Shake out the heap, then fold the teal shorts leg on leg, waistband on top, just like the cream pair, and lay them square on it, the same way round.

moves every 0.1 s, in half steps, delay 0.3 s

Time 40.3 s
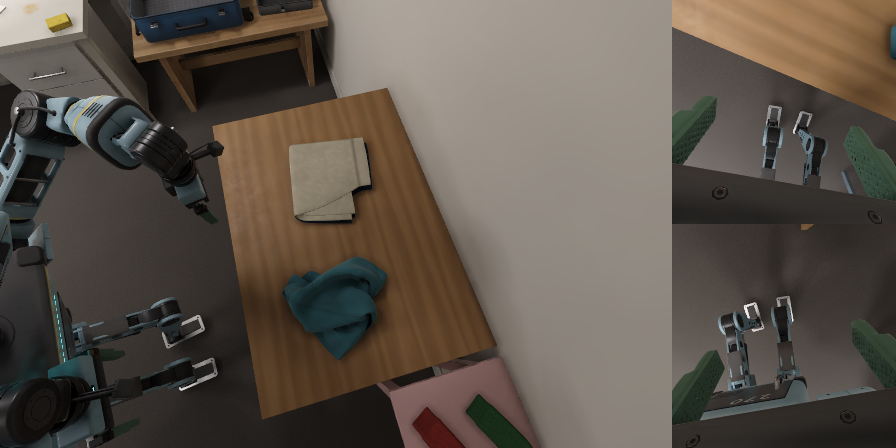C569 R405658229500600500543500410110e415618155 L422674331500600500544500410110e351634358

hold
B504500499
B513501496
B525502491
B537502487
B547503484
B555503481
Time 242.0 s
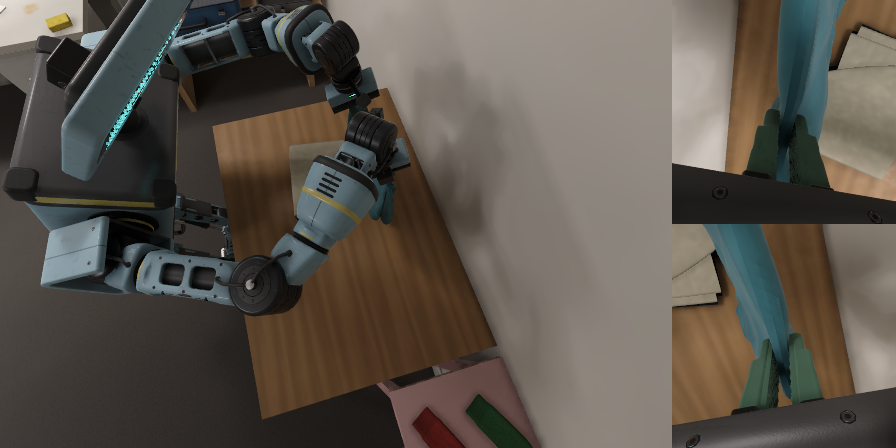C569 R530663343528595516593469520011e471632273 L518665383533594495407531480010e453644436

hold
hold
hold
hold
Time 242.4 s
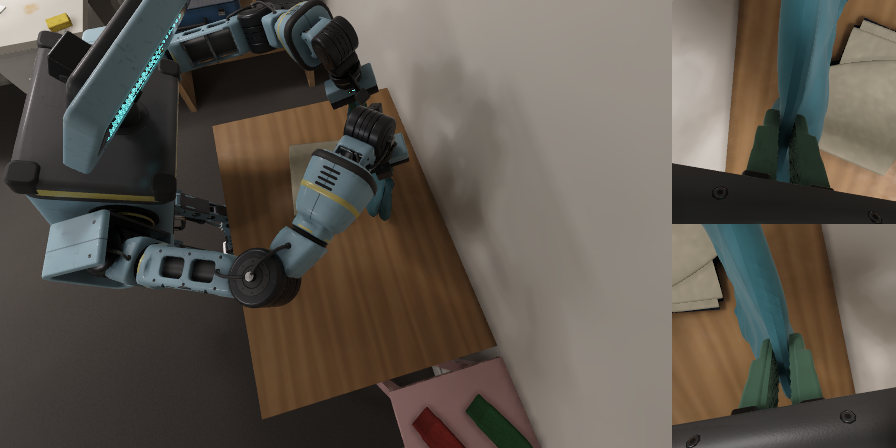C569 R530663344528595516593469520011e471632275 L518665384533594495407531480010e452644438

hold
hold
hold
hold
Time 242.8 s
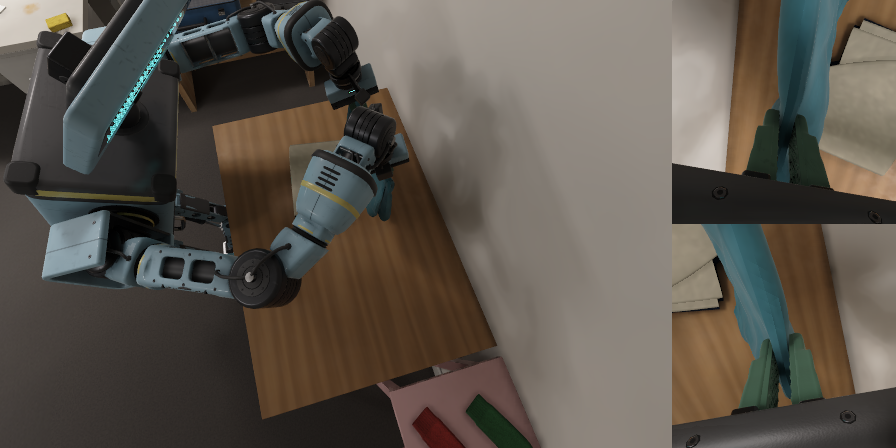C569 R530663344528595516593469520011e471632275 L518665384533594495407531480010e452644438

hold
hold
hold
hold
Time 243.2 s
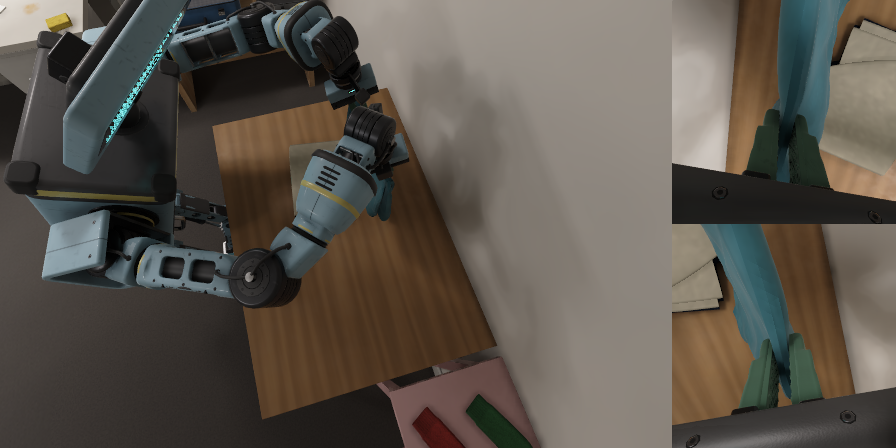C569 R530663344528595516593469520011e471632275 L518665384533594495407531480010e452644438

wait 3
R507502508500500498500 L507500508500500498500
R513502515501502496500 L517502516501502496500
R518504522501504496500 L523504525501504496500
R523504527501504496500 L527506528501502496500
R526506530499502494500 L530506531501502494500
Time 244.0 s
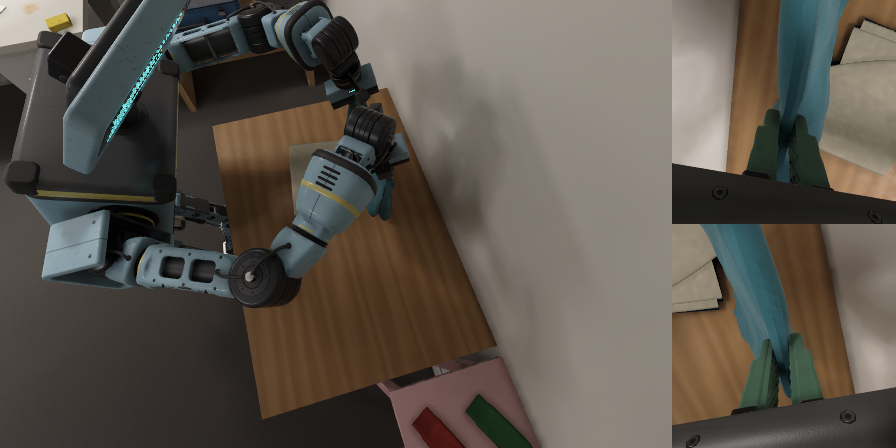C569 R531663345529594517593468519011e471633276 L519665385533594495407532481010e452644439

R526504530500502492500 L532504533501504494500
R526504532502504492500 L534504534501504494500
R528506532501504494500 L534504534502504492500
R528506532501504494500 L534506534502504492500
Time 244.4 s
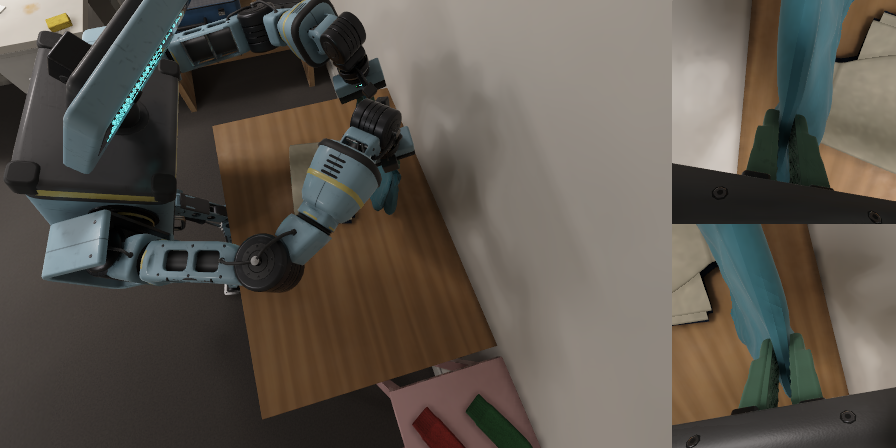C569 R536664351533593516592465517011e473633284 L526666391536593495408535483010e452645441

R526506532501504494500 L532506533499504494500
R528504530502504492500 L532506533501504494500
R528504530502504492500 L532504533501504494500
R524504530501504494500 L530504531501502494500
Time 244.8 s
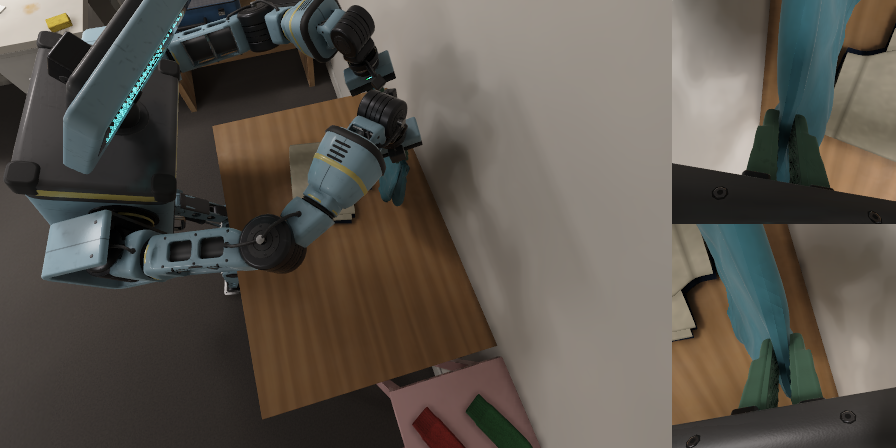C569 R543666359538591516591460514011e473634294 L534668400541591494409540487010e451646442

R523506527499502494500 L529504528501502494500
R520504523499502494500 L524504523501504494500
R515502517501502496500 L519502518
R509500508 L510500510
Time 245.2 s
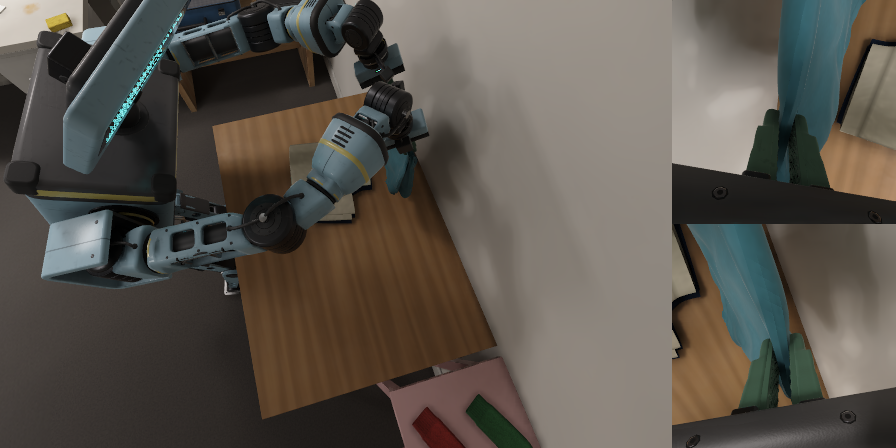C569 R548667366542589516589456511011e472635304 L541669407544589493411544489010e451647442

L502498502500500498500
hold
hold
hold
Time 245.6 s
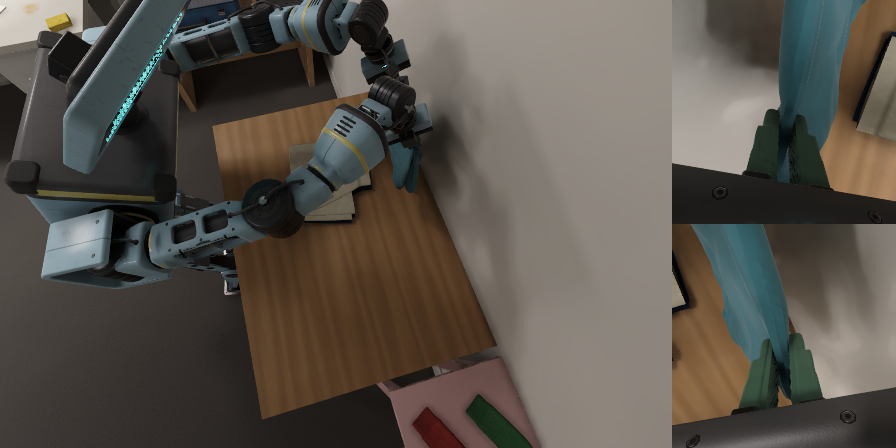C569 R551667368543589516589455510011e472636308 L543669409546589493411545490010e451647442

hold
hold
hold
hold
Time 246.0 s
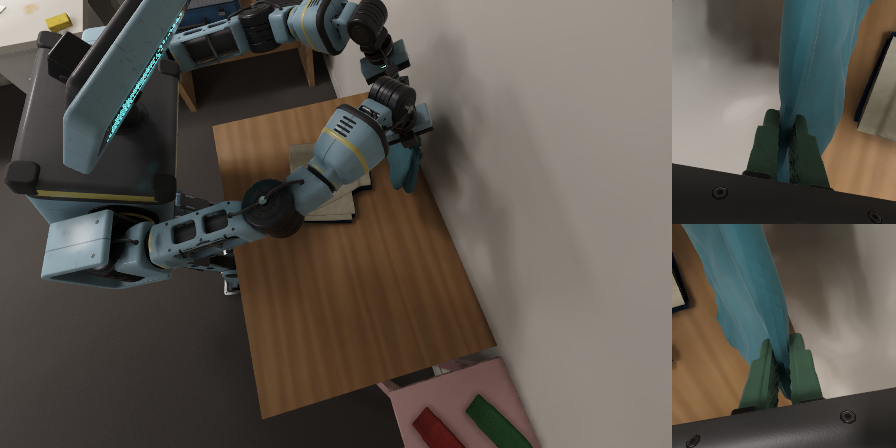C569 R550667368544589516589455510011e472636308 L543669409546588493411545490010e451647442

hold
hold
hold
hold
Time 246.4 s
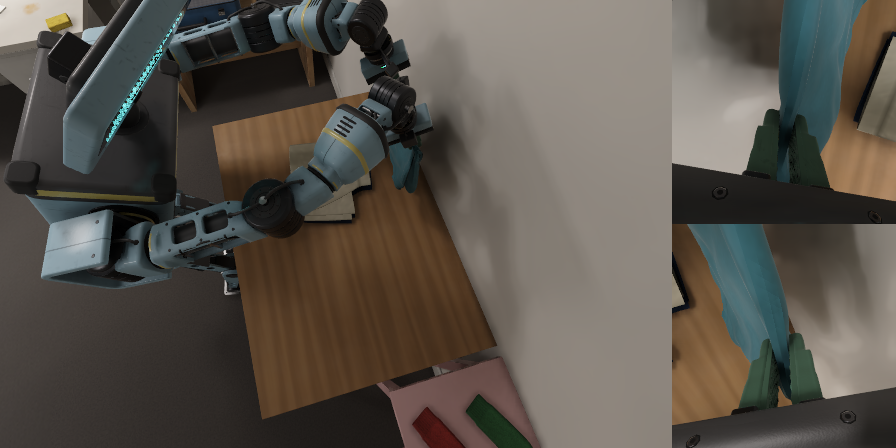C569 R550667368544589516589455510011e472636308 L543669409546588493411545490010e451647442

hold
hold
hold
hold
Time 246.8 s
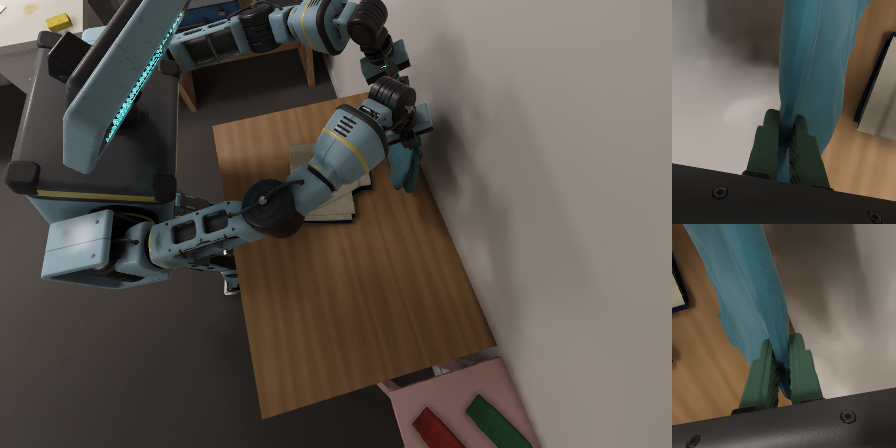C569 R550667368544589516589455510011e472636308 L543669409546588493411545490010e451647442

hold
hold
hold
hold
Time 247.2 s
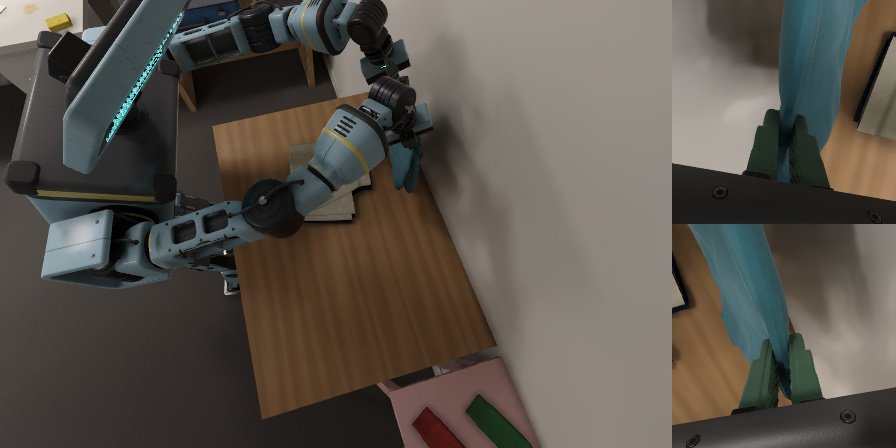C569 R550667368544589516589455510011e472636308 L543669409546588493411545490010e451647442

hold
hold
hold
hold
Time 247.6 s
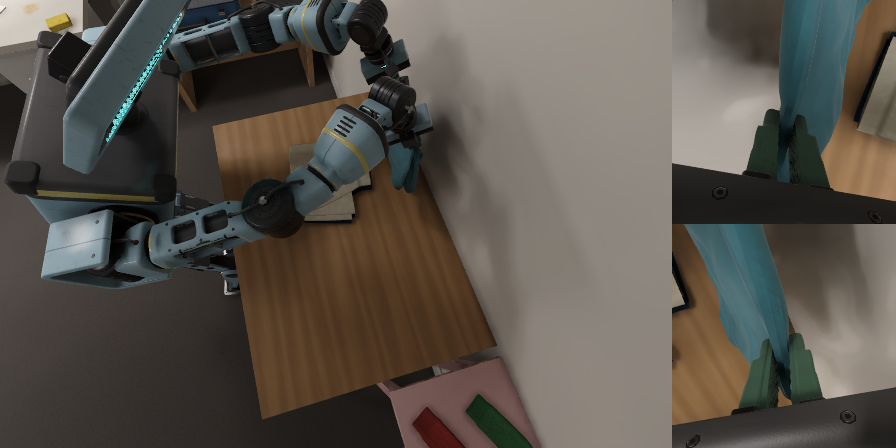C569 R550667368544589516589455510011e472636308 L543669409546588493411545490010e451647442

hold
hold
R488510500 L488510500
R474522499500500498500 L474520499500500498500
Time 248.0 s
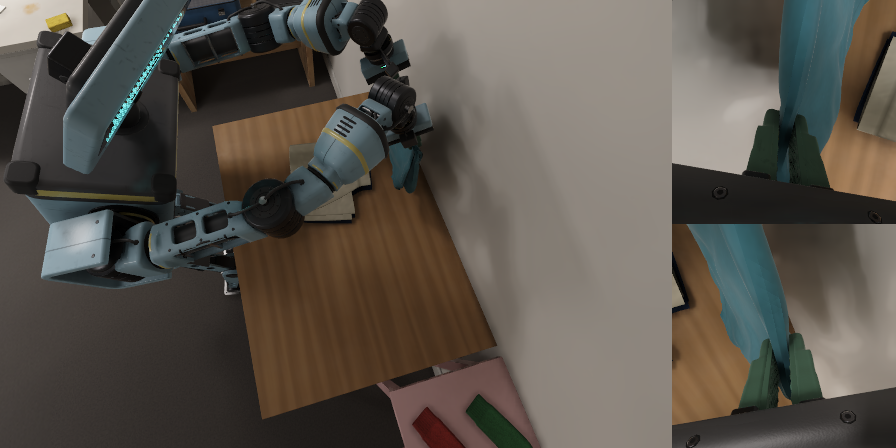C569 R550667368544589516589455510011e472636308 L543669409546588493411545490010e451647442

R464532499501500496500e510502443 L464530499
R458536497e507504446 L458536495498500498500e480526549
R452540496500500498500 L454542496498500498500
R448546495500500498500 L450544496500500498500
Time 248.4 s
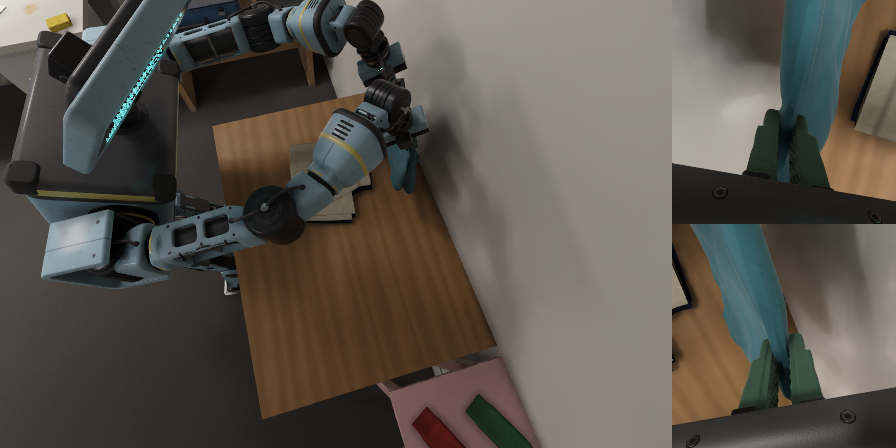C569 R546672368545588516588453510011e473637300 L538673409547588493412546490010e449651448

R448548495500500498500 L450546496501500496500
R448548495501500496500 L450546496501500496500
R450548496 L450548496501500496500
R452548494499500496500 L450548494501500496500
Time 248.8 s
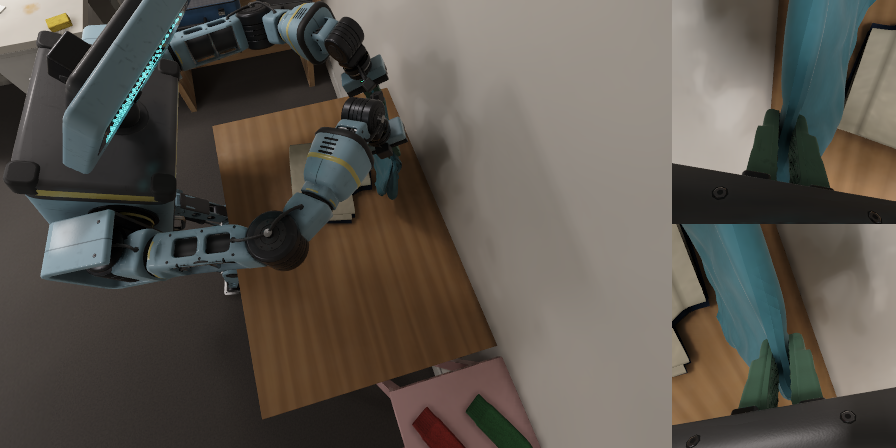C569 R535681367547587516587451510011e474640289 L528683408549587494413549490010e444658458

R452550494499500494500e499514473 L452550494499500496500
R450550494501500494500e499512475 L452550494499500494500
R450548494501500494500 L452550494501500494500
R450548496501500494500 L452548494501500494500
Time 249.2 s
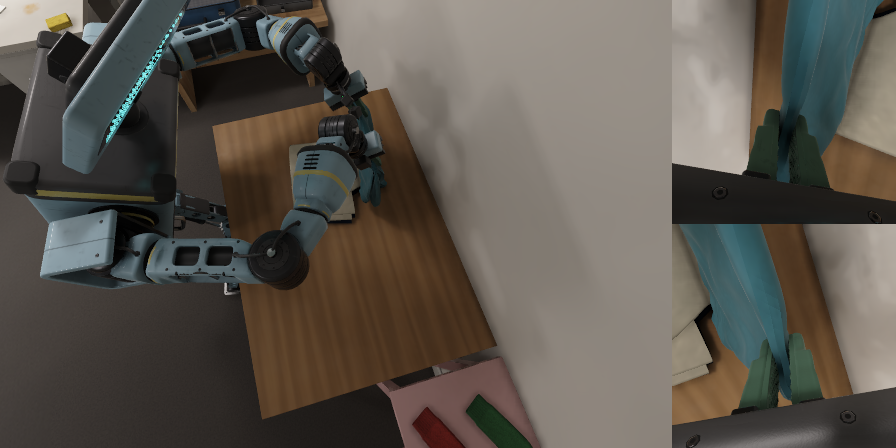C569 R524693366550585516585448510011e474644283 L517694406552585494415551490010e438666465

R450550494499500494500 L452548494500500492500
R450548494499500494500 L450548494500500492500
R450548496502500492500 L450548494502500492500
R450546496502500492500 L450546494502500492500
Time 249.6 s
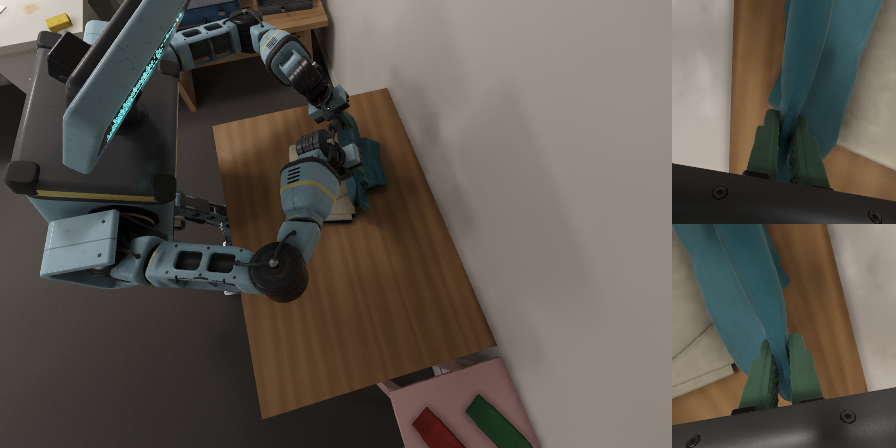C569 R514702364554583517583444509011e474649279 L507704405556583494417555490010e432673471

R448544493500500492500e500522502 L448544493501500494500e474522517
R446544493500500492500e501522504 L446544495502500492500e472522515
R444542494502500492500e500524508 L446542493500500492500
R444540494502500492500e500530510 L446542493500500492500
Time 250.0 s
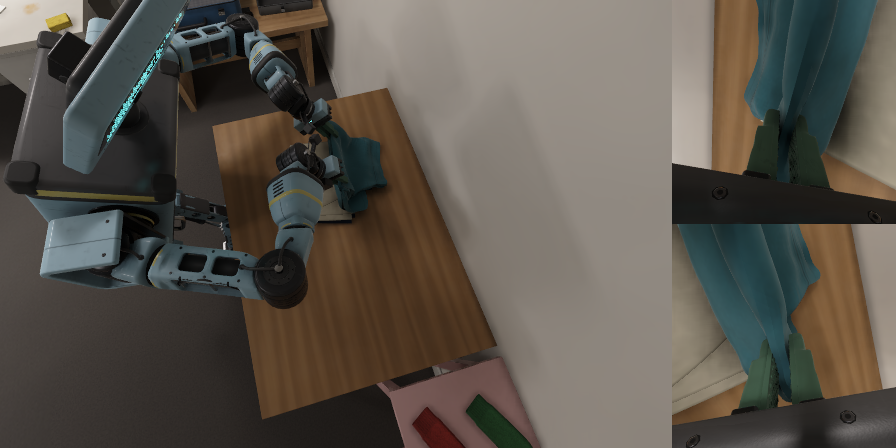C569 R502713363559579517579439509011e474654278 L495715404561579495421561491010e426679474

R448538493499500494500 L448536493502500492500
R452534494499500494500 L452534496501500494500
R458528495501500494500 L458528495501500494500
R466522497501500496500 L466522495501500496500
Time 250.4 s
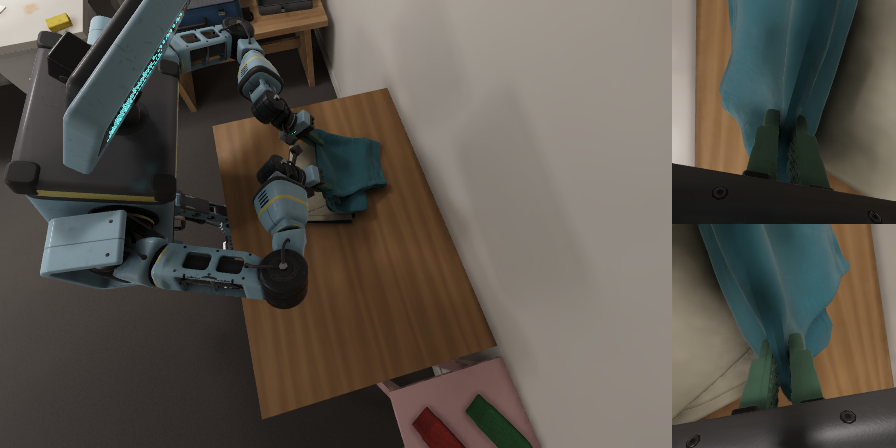C569 R491722361563575518575435508011e474661280 L484724402566575495425565491010e420685477

R480512498 L480510498
hold
hold
R500500500500500498500 L500500500
